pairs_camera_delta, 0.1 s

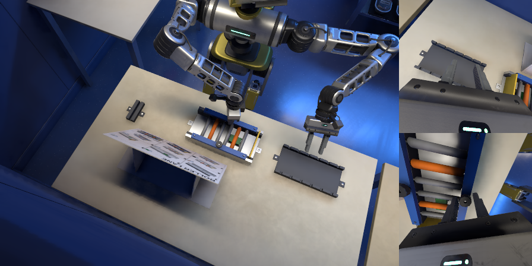R 133 -66 1188, -1 40 92, 0 -92 40, 35. L 428 62 1043, -14 92 37, -98 -18 7, 39. Base. Camera 1979, 1 -40 -92

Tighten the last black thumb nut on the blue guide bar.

R: position x=+0 y=+0 z=+0 rotation rx=+0.2 ry=-7.9 rz=-18.3 | L: position x=+0 y=+0 z=+0 | base forward=+0 left=+0 turn_left=+0.0
